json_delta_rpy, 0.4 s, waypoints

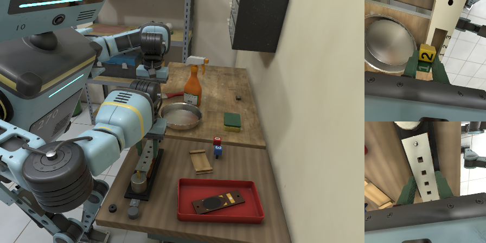R 440 -37 59, 0 -1 -100, -100 -9 0, 40. L 380 203 127, 0 0 -100, -100 -9 0, 27. Base. Camera 655 -587 563, -16 82 -55, 97 22 4

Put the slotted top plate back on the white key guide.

{"right": {"position": {"x": -0.1, "y": -0.1, "z": -2.6}, "grip": 0.32}, "left": {"grip": 0.19}, "base": {"forward": 0.1, "left": 0.0, "turn_left": 0.0}}
